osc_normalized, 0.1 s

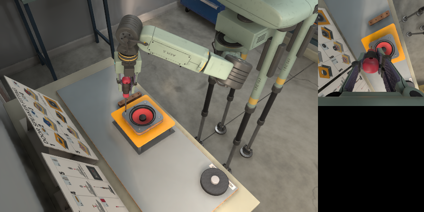R 734 -44 248, 6 -13 -99, -90 42 -11, 28. Base. Camera 1057 568 921, -40 -52 -75, -79 61 0

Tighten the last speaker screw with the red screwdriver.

[0.000, 0.000, 0.000, -0.026, 0.025, 0.356, 0.68, 0.000, 0.000, 0.000]
